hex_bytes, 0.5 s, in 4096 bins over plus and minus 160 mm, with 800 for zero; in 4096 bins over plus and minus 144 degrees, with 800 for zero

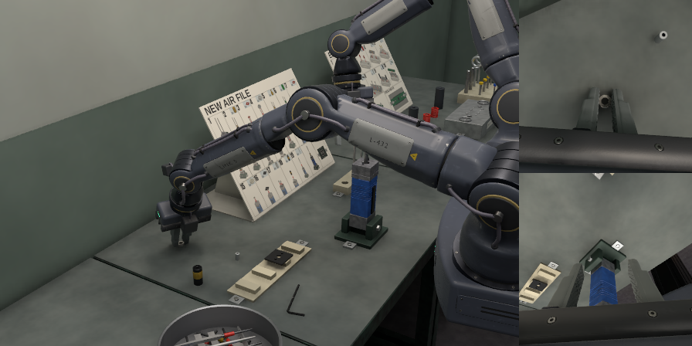R 210 539 1400, 6 95 -32, 98 0 20, 53. L -190 706 1225, -19 91 37, 90 0 45, 14. Base. Camera 721, -1 41 91, 100 2 0

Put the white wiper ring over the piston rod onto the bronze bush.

80080080080080080085189498B5577E2800841E76800800800
